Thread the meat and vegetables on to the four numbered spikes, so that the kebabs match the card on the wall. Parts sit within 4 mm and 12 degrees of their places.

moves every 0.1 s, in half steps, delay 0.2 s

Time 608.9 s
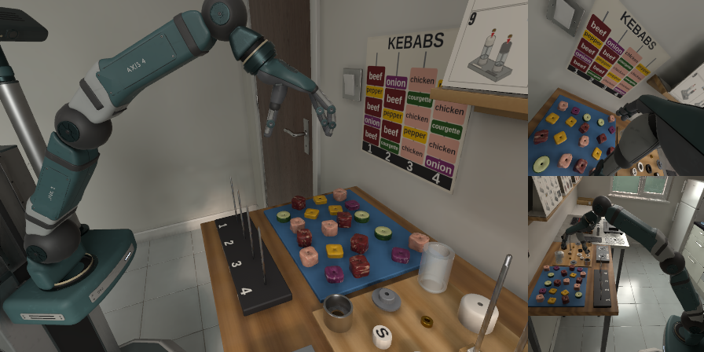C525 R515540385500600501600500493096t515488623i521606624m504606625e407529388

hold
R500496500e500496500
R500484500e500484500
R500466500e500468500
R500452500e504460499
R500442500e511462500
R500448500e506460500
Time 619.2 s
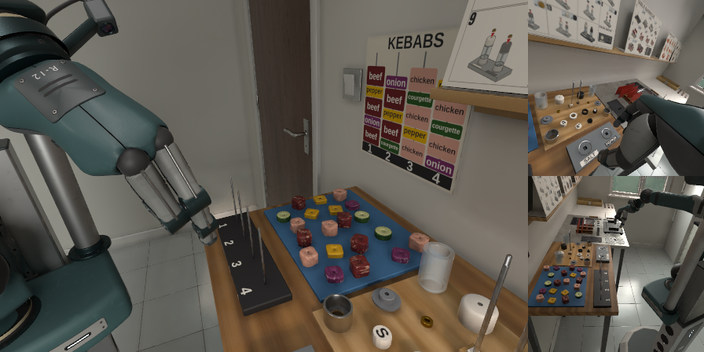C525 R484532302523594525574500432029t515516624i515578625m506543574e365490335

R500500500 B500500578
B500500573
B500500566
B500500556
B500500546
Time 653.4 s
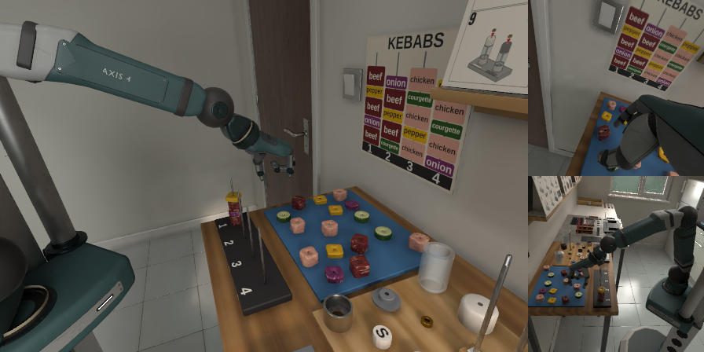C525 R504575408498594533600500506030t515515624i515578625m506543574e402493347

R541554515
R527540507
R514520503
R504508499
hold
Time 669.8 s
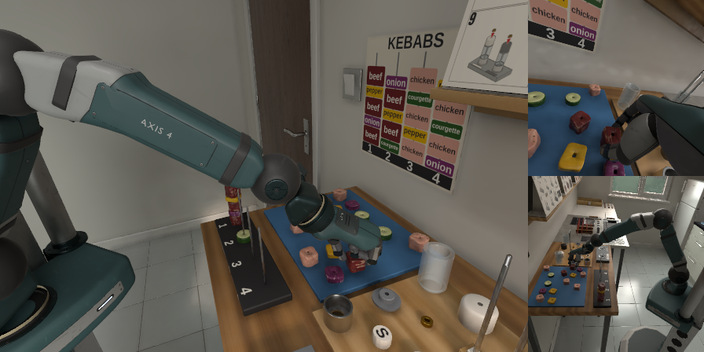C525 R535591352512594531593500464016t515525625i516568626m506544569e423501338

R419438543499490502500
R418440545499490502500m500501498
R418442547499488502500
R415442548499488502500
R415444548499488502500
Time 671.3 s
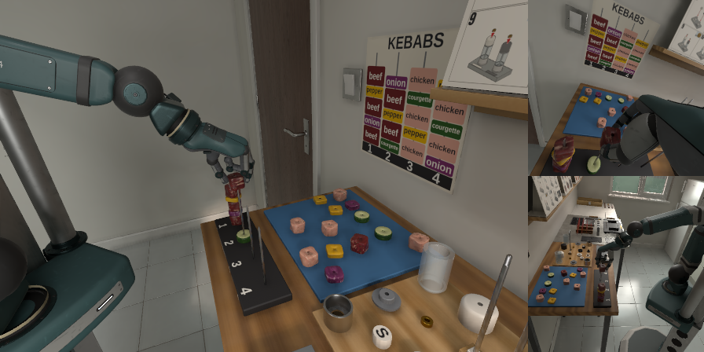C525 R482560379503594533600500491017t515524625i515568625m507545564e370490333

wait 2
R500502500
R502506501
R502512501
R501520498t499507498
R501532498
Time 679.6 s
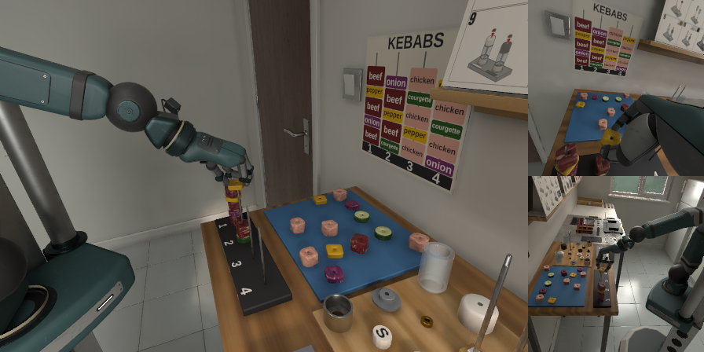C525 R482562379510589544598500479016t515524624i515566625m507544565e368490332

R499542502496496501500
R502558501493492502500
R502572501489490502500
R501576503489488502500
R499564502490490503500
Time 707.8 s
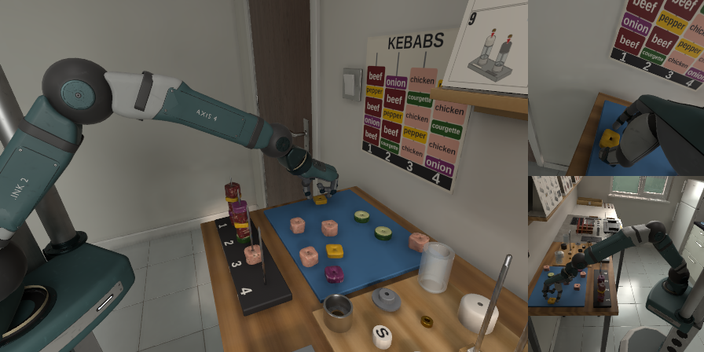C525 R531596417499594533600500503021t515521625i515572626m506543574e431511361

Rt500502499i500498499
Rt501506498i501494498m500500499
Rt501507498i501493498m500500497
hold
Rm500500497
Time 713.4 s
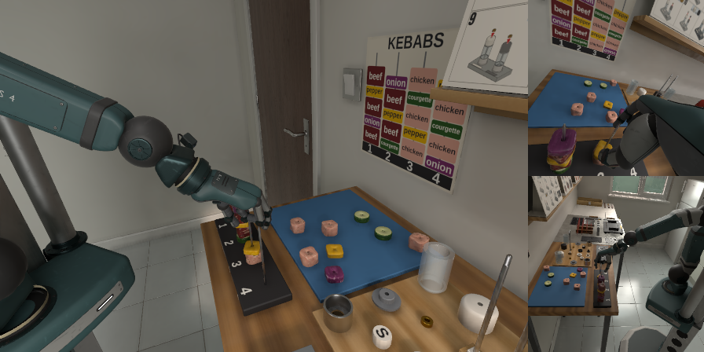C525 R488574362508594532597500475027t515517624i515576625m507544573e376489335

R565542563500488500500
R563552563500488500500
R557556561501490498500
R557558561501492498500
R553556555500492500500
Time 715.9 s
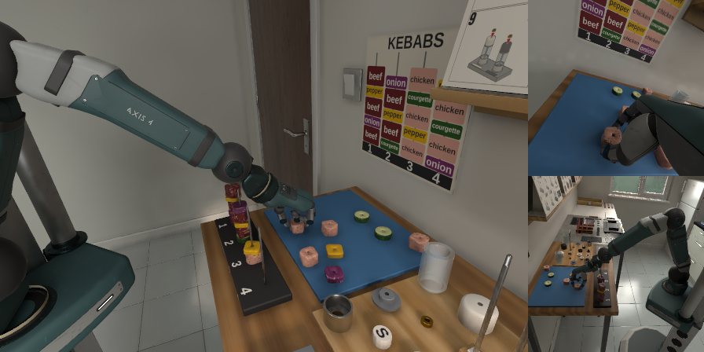C525 R513596387503594533599500489016t515525624i515568625m507544571e413497347

R495442496m500500497
R481418481500502500500
R465406466500504500500m500500497
R451404453500506500500
R445410446500508500500
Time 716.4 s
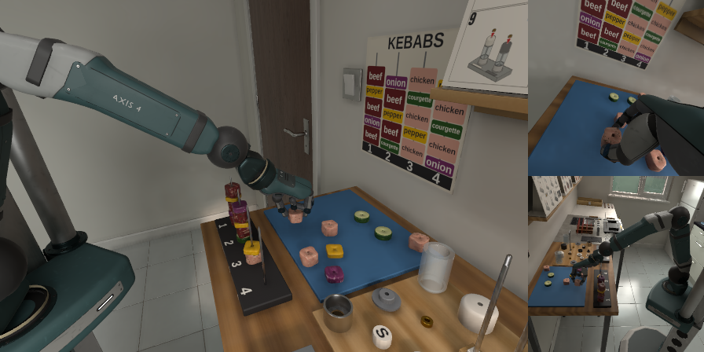C525 R511586385504594533599500489016t515525625i515568626m507544567e407494345

R440420443500510500500
R437426439499510502500
R435442439499510502500
R440462443499510502500
R456490457499508502500
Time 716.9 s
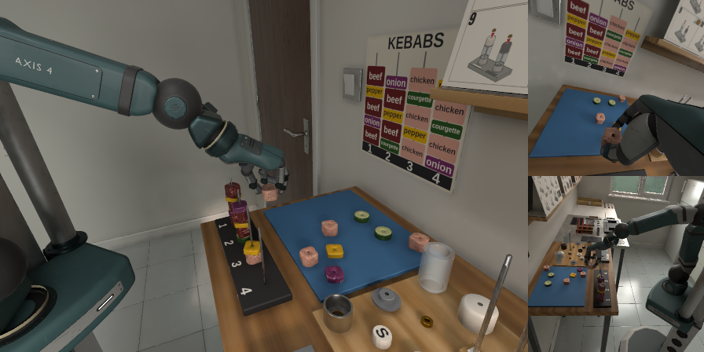C525 R497563372507594533598500482016t515525625i515568626m507544565e383489337

R476512472
R490518486499502502500
hold
hold
hold
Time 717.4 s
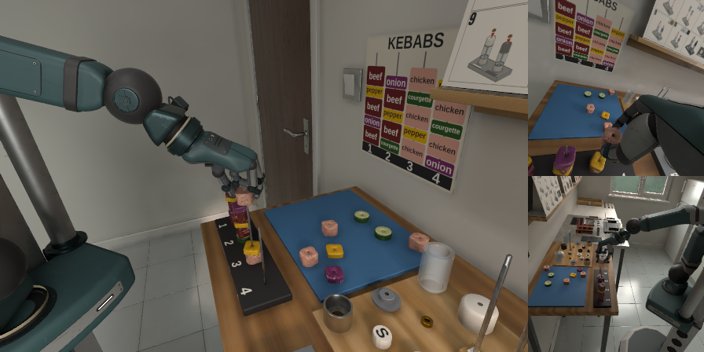C525 R487561363508594532597500476016t515525625i515568626m507544565e370490334

R503502497
R504506495500502500500
R503512497
R501520498
R500528500
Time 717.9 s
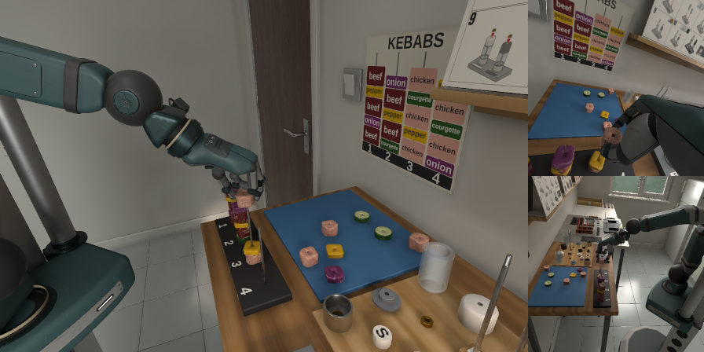C525 R488561362508594532597500475016t515525625i515568626m507544565e371489335

R500538500
R500552500
R500566500
R500570500
R500564500
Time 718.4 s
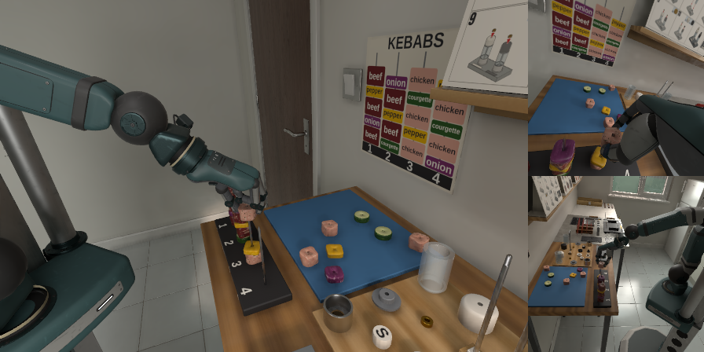C525 R488570362508594532597501475016t515525625i515568626m507544565e374489335

R499550497
R499536497
R500520500
hold
hold
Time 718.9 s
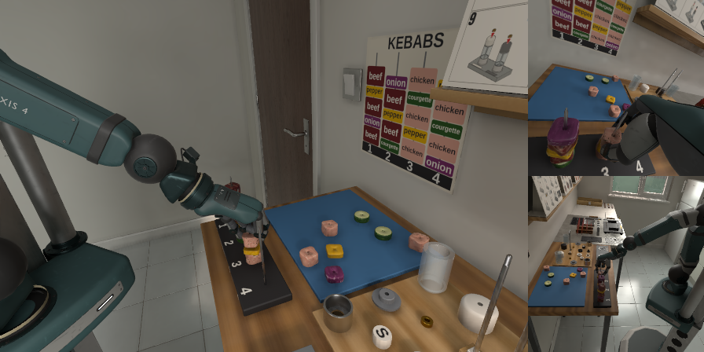C525 R488584362508594532597500475016t515525625i515568626m507544565e381489336

hold
R501500498t500503499i501497499
Rt500501500i500499500
Rt500498500i500502500
R500496500t500496500i500504500
R500482500t500491500i500510500m500500502
R500462500t500493500i500508500m500500505
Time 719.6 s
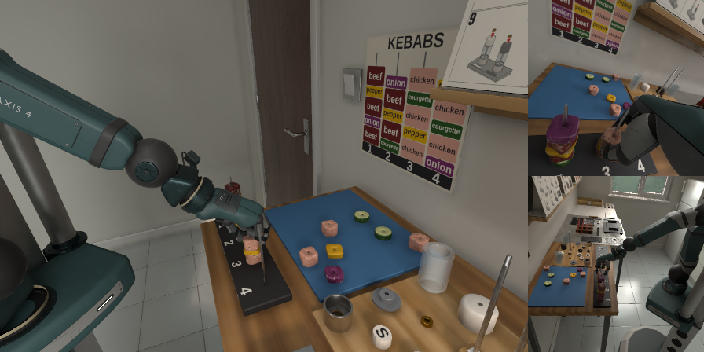C525 R488585362508594532597500475018t515524625i515569626m507544565e382489336

R498440499t500496500i500504500m499500506
R500420500m499500506
R503408503
R514410507500498500500t500501500m500500503
R545444522500496500500
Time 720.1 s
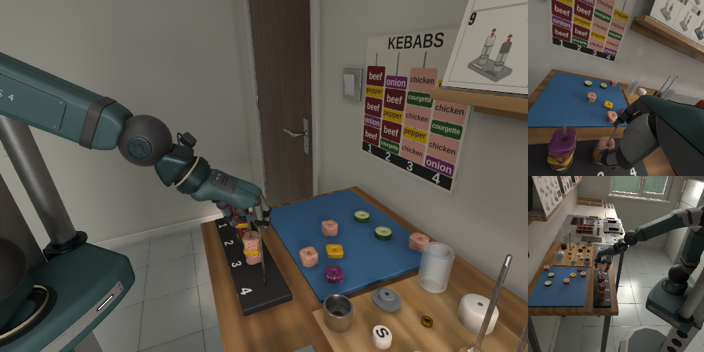C525 R488574362508594532597500475029t515516625i515577626m506543571e376489335

R576488536500494500500
R595520544500494500500
R592532545500494500500
R588536544501494498500
R588542544
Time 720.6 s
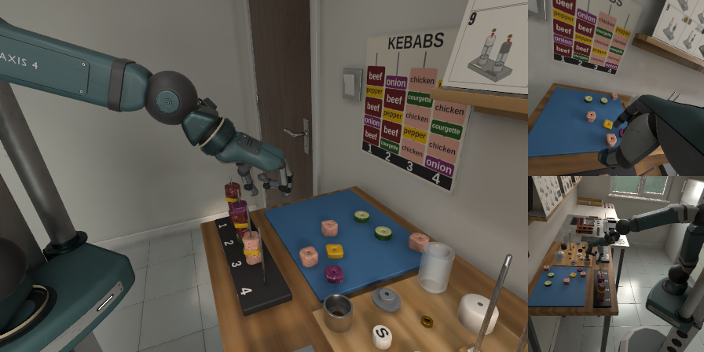C525 R501564368507594532598501478028t515517625i515577626m506543574e386489337

R589546542501496498500
R587546542501496498500
R585546541
R585548541501498498500
R585552541501498498500
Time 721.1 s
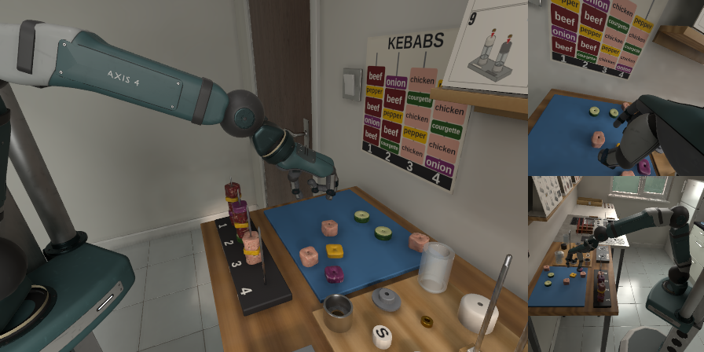C525 R524574379505595532598501483028t515517625i515577626m506543574e411496344

R583552540501498498500
R575548535501498498500
R564544529501498498500
R548538521
R533530516
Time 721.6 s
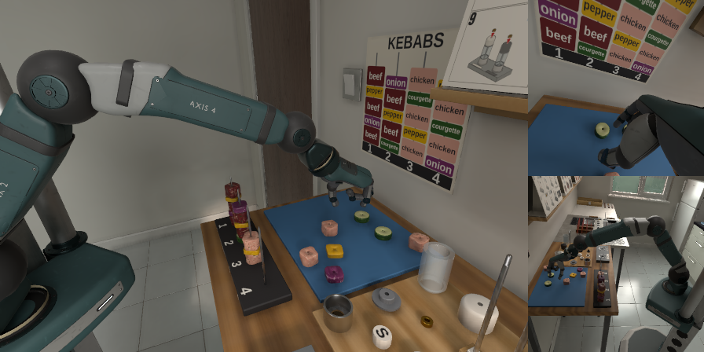C525 R545586389504594533599501485028t515517625i515577626m506543574e433510351

R516516508
R504506501501500498500
hold
hold
R501514498t500505500i500494500
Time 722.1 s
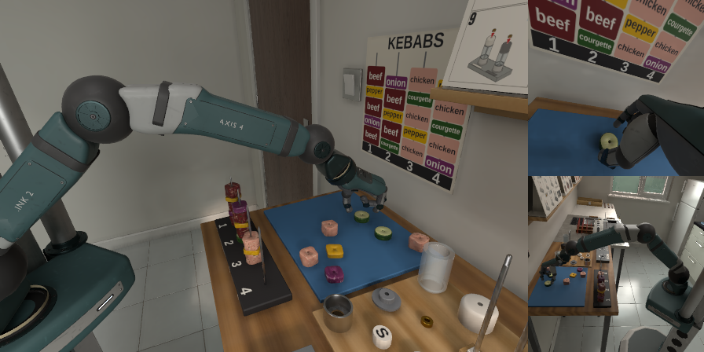C525 R552593393504594533599500486028t515517625i515577626m506543574e440517353

R499528497
R499524497t500505500i500494500
R498510499t500505500i500493500
Rt500504500i500493500
Rt500501499i500497499
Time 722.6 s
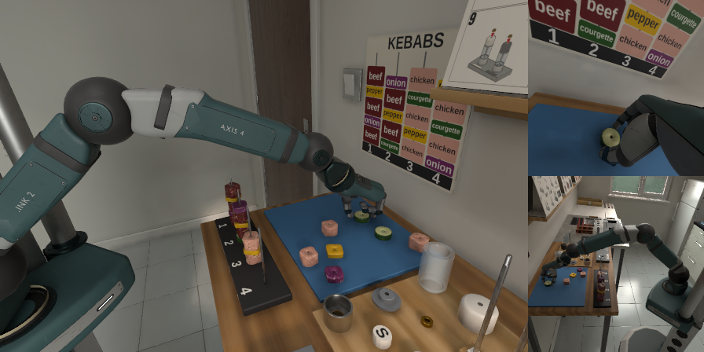C525 R552596393505594533599500486021t515521625i515572626m506543574e441518353

Rt500505498i501494498m500500499
Rt500508498i501493498m500500497
hold
Rt501507499m500500497
R498496499m500500497
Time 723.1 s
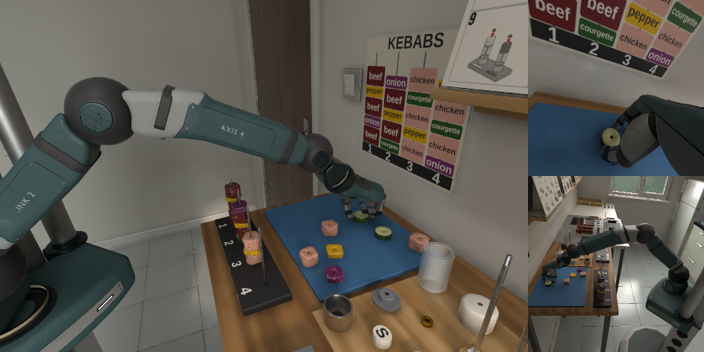C525 R552597393505594533599500486018t515523624i515568625m506543573e441518353

R487480493m500500497
R471460486
R449444476500502500500m500500497
R431440467
R422442464500502500500
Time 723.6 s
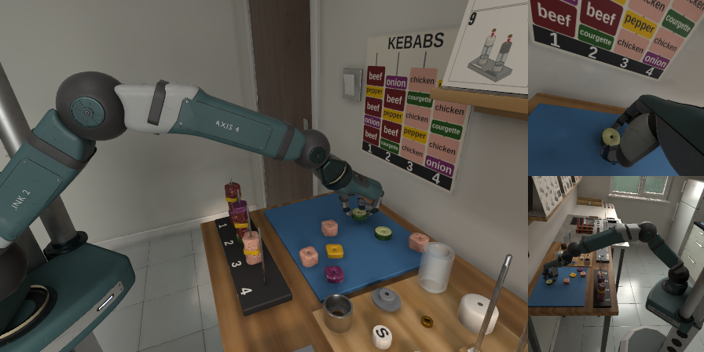C525 R550593391505594533599500486018t515523624i515568625m506544568e438514352

R418444462500502500500m500501498
R418446462499504502500
R417446460
R417450460499504502500
R414450461
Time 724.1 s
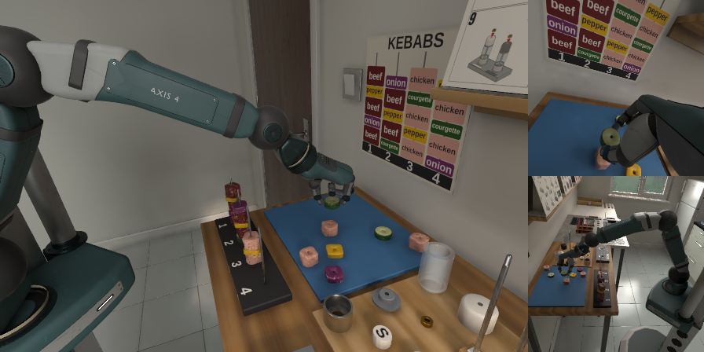C525 R530578382506594533599499483018t515523624i515568625m506544565e418499346

R414452461499504502500
R415454459499504502500
R413458458499504502500
R413462458499504502500
R416470462499504502500
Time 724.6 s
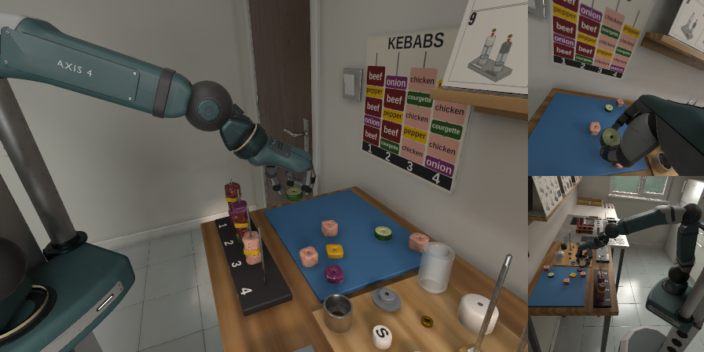C525 R509566372507594533598499480018t515523624i515568625m506545565e394490339

R427482466499504502500
R447500475499504502500
R467514484
R486512491
hold
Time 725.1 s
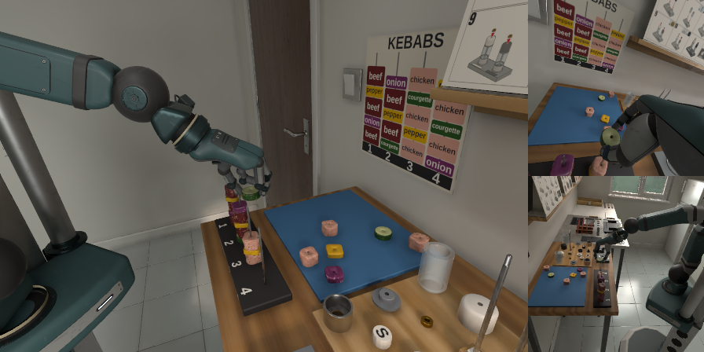C525 R489560363509594533597499476018t515523624i515568625m506545565e372489335

hold
R500500500
R500502500
R501504498
R503506497
R503512499
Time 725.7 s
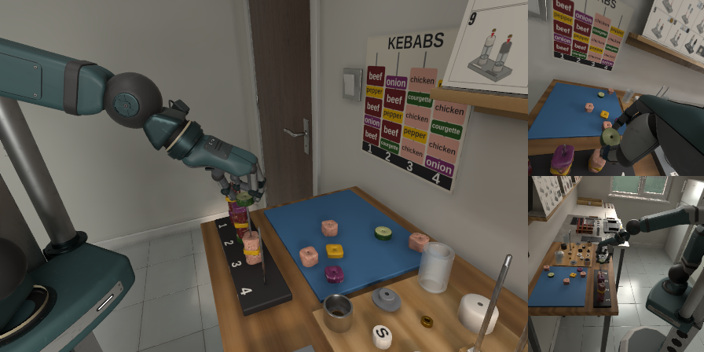C525 R488562362508594532597500475018t515523624i515568625m506545565e371489335

R500520500
R498532499
R501542498
R500554500
R500562500
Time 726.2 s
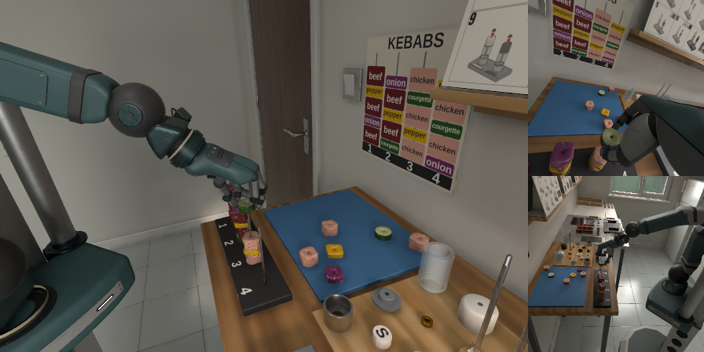C525 R488566362508594532597500475018t515523624i515569625m506545565e372489335

R500556500
R501542498
R498522499
R498508499
hold
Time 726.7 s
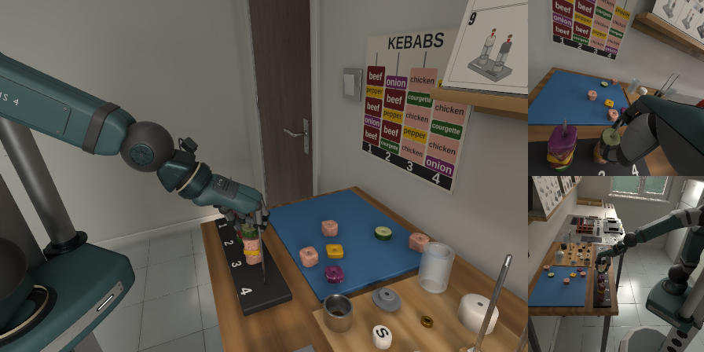C525 R488580362508594532597500475018t515523624i515569625m506545565e379489336

hold
Rt500503500i500497500
R501502498t500501500i500501500
R500500500t500498500i500502500
R500498500t500496500i500504500
R500482500t500493500i500507500m500499502
R501464498m500499505
R500442500t500497500m500499507
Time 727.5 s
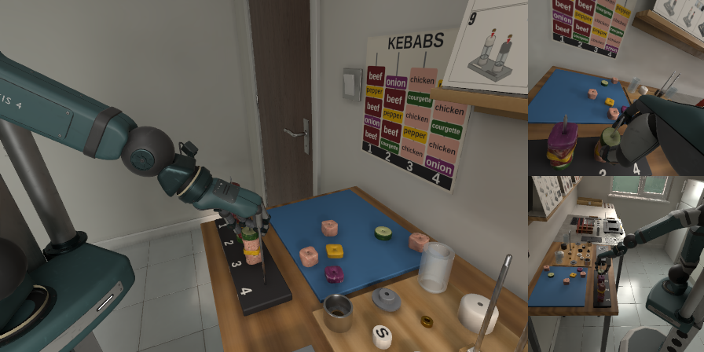C525 R488581362508594532597500475022t515521624i515571626m506545565e379489336

R506426502m500500506
R522420510m500500504
R544428520500498500500
R567462532500496500500m500500502
R583496540500494500500
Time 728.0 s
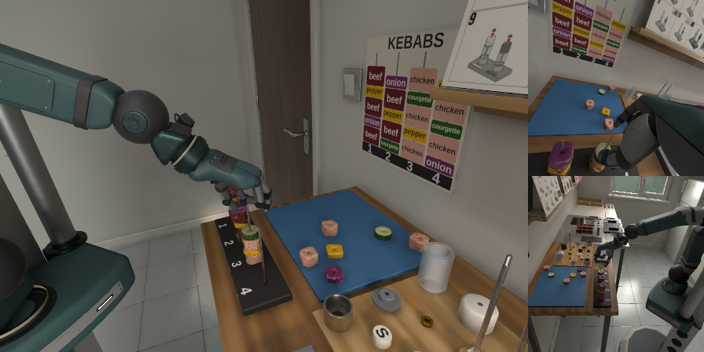C525 R490565362508594532597500475029t515516624i515577626m506543573e374489335

R587524542500494500500
R585540541
R580552539501496498500
R574560537501496498500
R571566534
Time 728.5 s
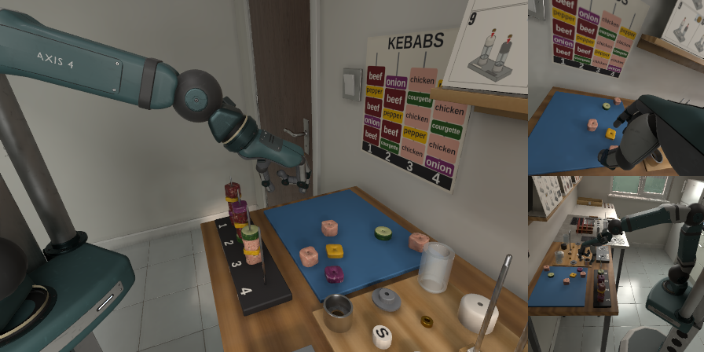C525 R509565372506594532598501480029t515516624i515578626m506543574e394490339

R565570532501498498500
R555572526501498498500
R542566519501498498500
R528554512
R514540507
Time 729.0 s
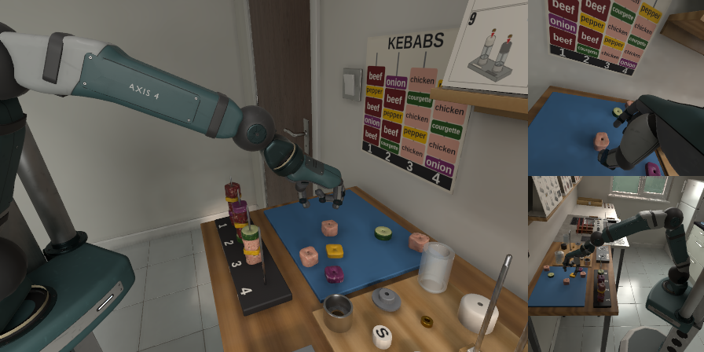C525 R528583381505594533598501483029t515516624i515578626m506543574e419499346

R506522502
hold
hold
hold
R498520499t500505500i500494500
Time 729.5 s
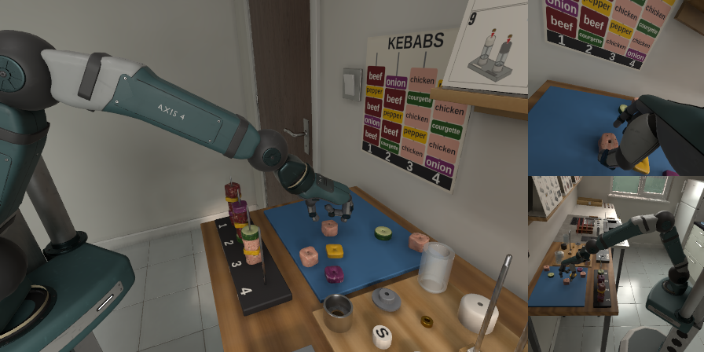C525 R531590382506594533599500483029t515516624i515578626m506543574e423502347

R499538497
R499534497t500505500i500494500
Rt500504500i500494500
Rt500504500i500494500
Rt500504500i500494500
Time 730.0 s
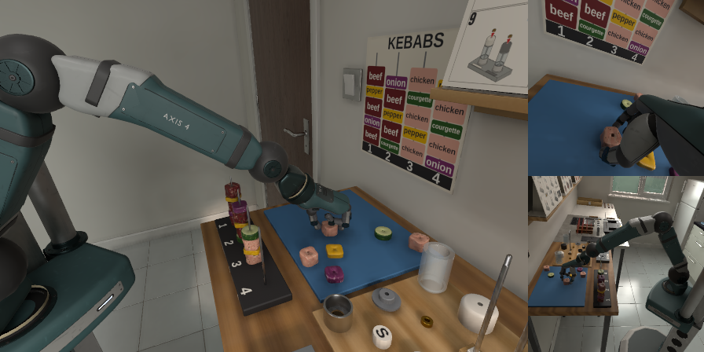C525 R531596382506594533599500483021t515521624i515571626m506543574e425503347

Rt500502500i500497499
Rt500505499i501493498m500500498
R500500500t500506498m500500497
Rt501508498i501493498m500500497
R500496500i501493499m500500497
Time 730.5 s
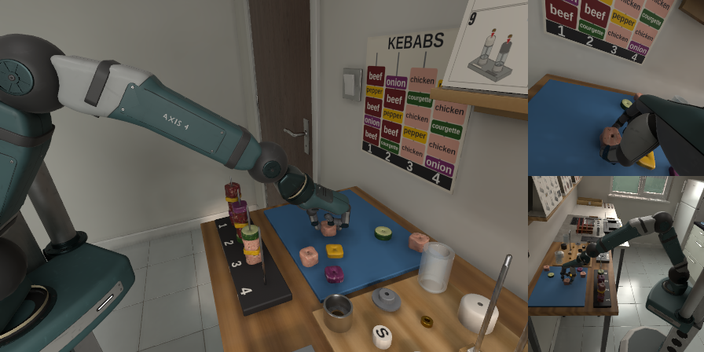C525 R531596382506594533599500483018t515522625i515567625m506543573e425503347

R493474495m500500497
R484448492m500500497
R464428483500502500500
R447420475t500507499m500500497
R432420470500502500500
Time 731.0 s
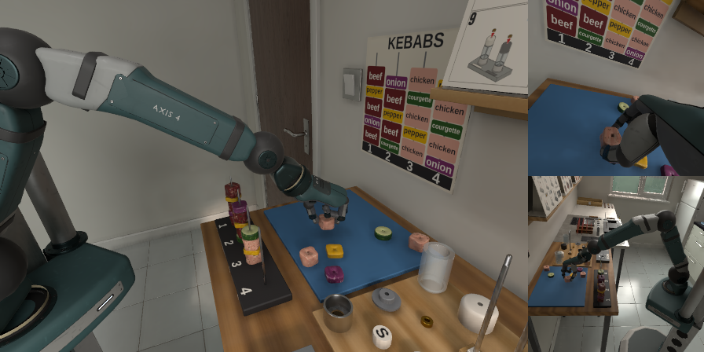C525 R528589381506594533598500483017t515523624i515567626m507544569e421501346

R427422468500502500500
R423428466499504502500m500501498
R422434464499504502500
R418440462499504502500
R414446461499504502500
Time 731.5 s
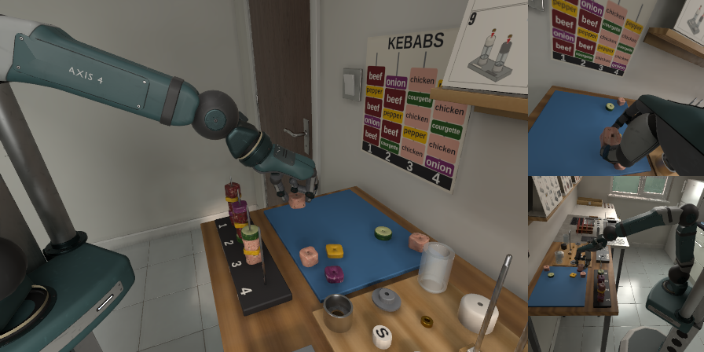C525 R511569373507594533598500480017t515523624i515567626m507544565e399492340

R418458462499504502500
R427472468499504502500
R447496477499504502500
R467514484
R488516492
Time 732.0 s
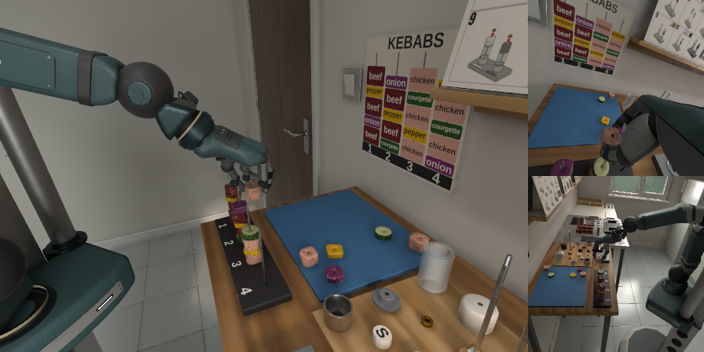C525 R491558363508594533597500476017t515523624i515567626m507545565e375489335

R497506497
R500500500
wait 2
R501502498
R501506498
R503512499
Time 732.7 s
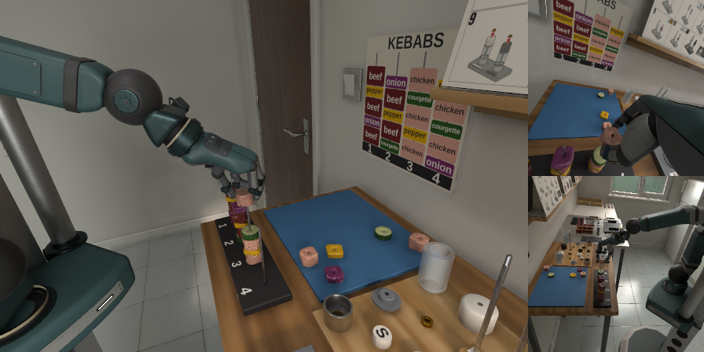C525 R488561362508594532597500475017t515523624i515567626m507545565e371489335

R503518499
R500526500
R498534499
R498544499
R500548500
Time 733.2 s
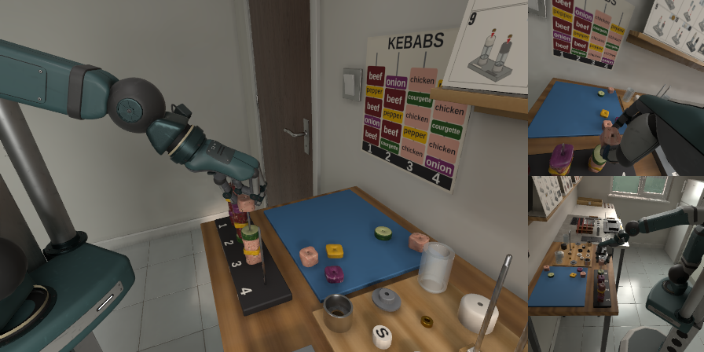C525 R488564362508594532597500475017t515523624i515567626m507545565e372489335

R500542500
R500532500
R498518499
hold
Rt502506499
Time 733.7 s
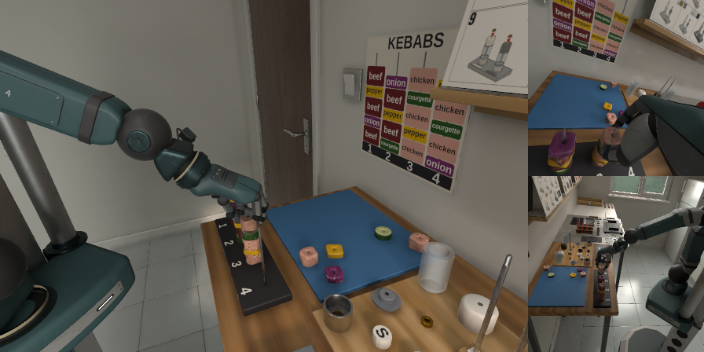C525 R488575362508594532597500475017t515524624i515567626m507545565e376489335

hold
Rt501505500i500494499
R500500500t500502500i500498500
Rt499499500i500501500
Rt499497500i500503500
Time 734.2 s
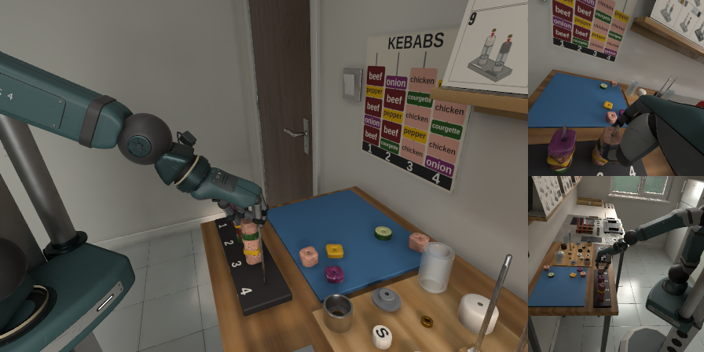C525 R488576362508594532597500475017t516524624i515568626m507545565e376489336

R500496500t500495500i501505500
R500482500t500492500i501509500m500499504
R500462500t500496500i500507500m500500506
R503438499i500503499m500500506
R510424497500502500500m500500505
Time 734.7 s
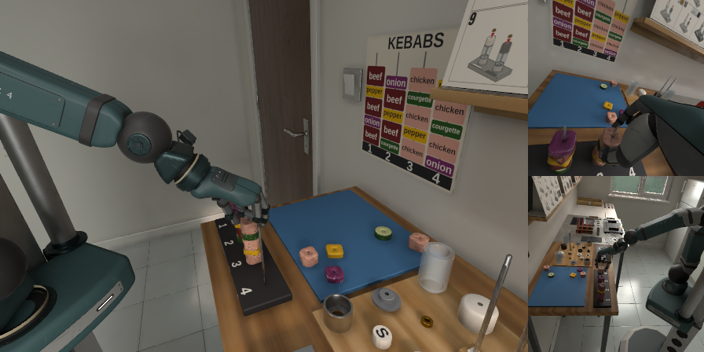C525 R488574362508594532597500475026t515518625i516574626m507544565e376489335

R534438487m500499504
R563464478497504501500
R582508472496504501500
R585544471496504501500
R576568472496502501500
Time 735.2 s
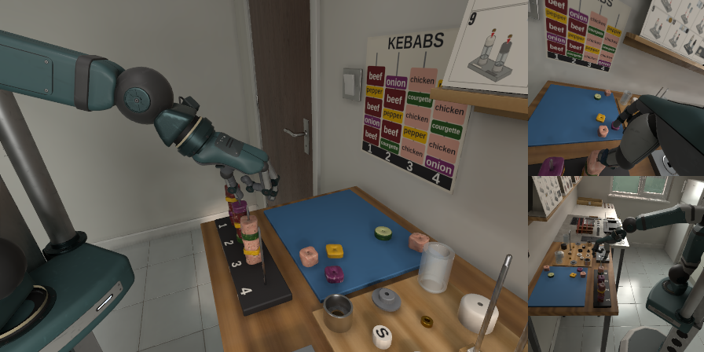C525 R495560359508595531596500474028t515517624i516577625m507543574e377489336

R572576470496502501500
R569580472496500501500
R567582473496500501500
R557578478496500499500
R547570481
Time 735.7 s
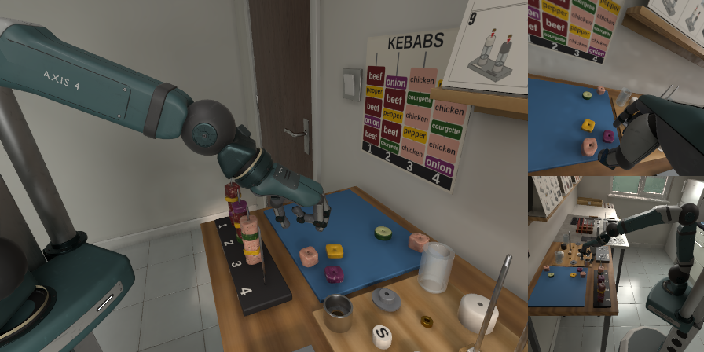C525 R514576353507596527596501472028t515517624i516577625m507543574e401492338

R533556484498502499500
R521540488
R511522493
hold
hold
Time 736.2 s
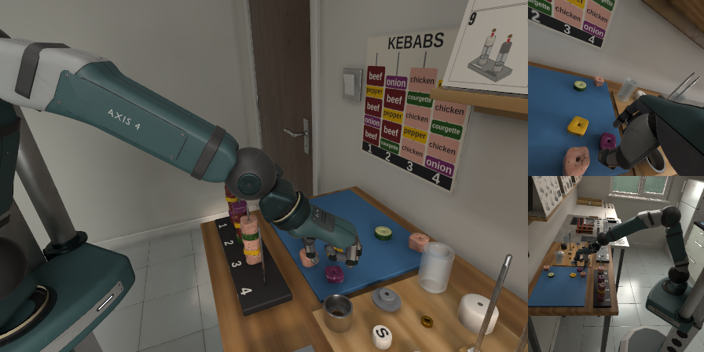C525 R526592348507597525596501471028t515517624i516577625m507543574e417498337

hold
R498516499t500505500i499496500
R496528499
R498524499t500505500i500496500
Rt500505500i500495500
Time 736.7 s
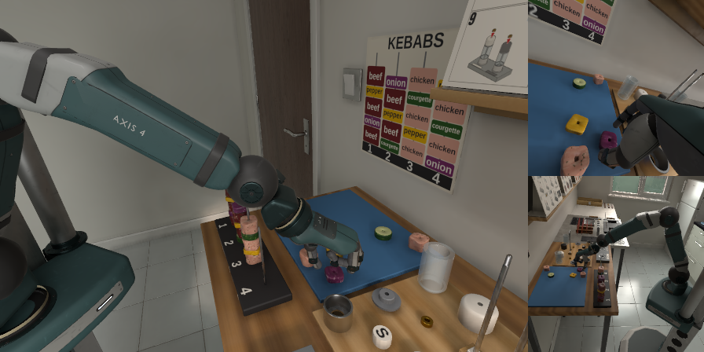C525 R526595348507597525596500471025t515519625i515575625m507543574e418498337

R500500500t500504500
Rt500504500i500496500
Rt500501500i500499500
Rt500505499i501495499m500500499
Rt500506499i501494499m500500497
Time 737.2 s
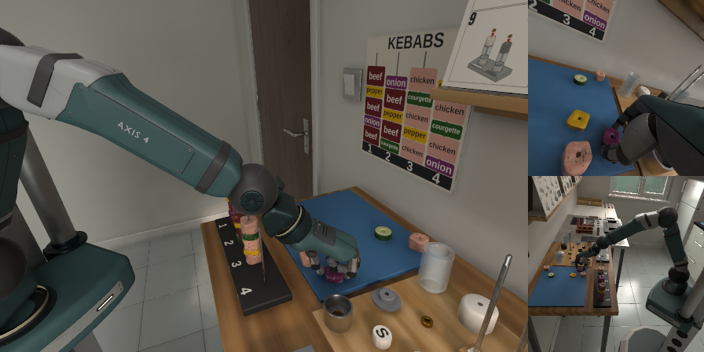C525 R526597348507597525596500471018t515524625i515571625m507543574e419499337

Rt500507499i501493499
R500494500m500500497
R498472499m500500497
R494444498i500493499m500500497
R477418498m500500497
R457406495
R438406495500502500500t500507498m500500497
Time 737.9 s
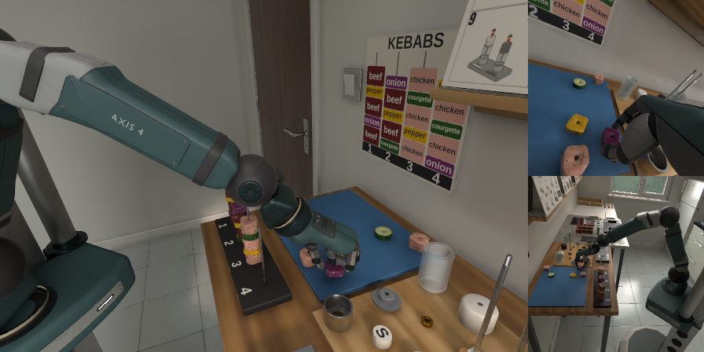C525 R525591348507597525596500471016t515525625i515569625m507543569e416497337

R430412494
R422418493
R418426492m500501499
R418440492
R424460492499502502500
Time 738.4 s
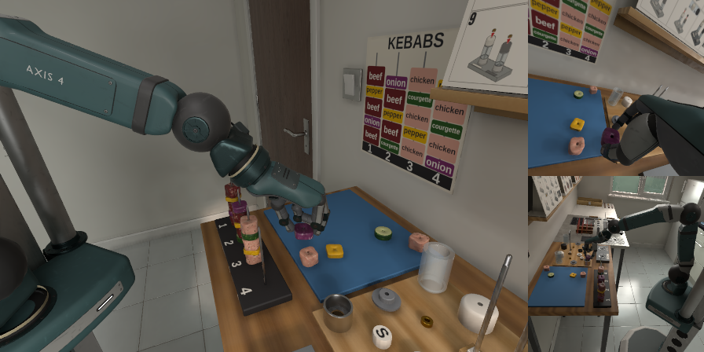C525 R510568347508597525595500470016t515525624i515569626m507543565e394490336

R444490495
R465512496
R486516497
hold
hold
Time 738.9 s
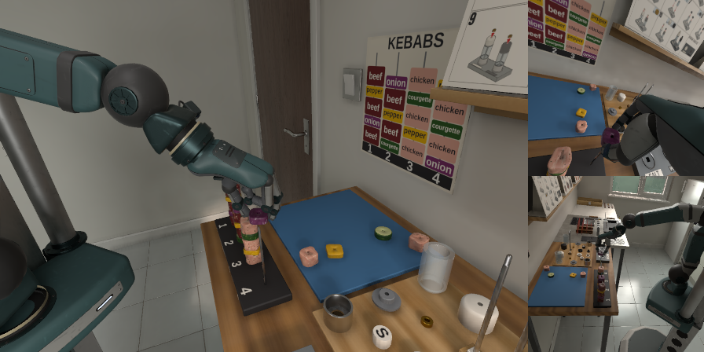C525 R494561345508597525595500469016t515525624i515569626m507544564e376489336

hold
R502502501
R503506499
R503514499
R501520498
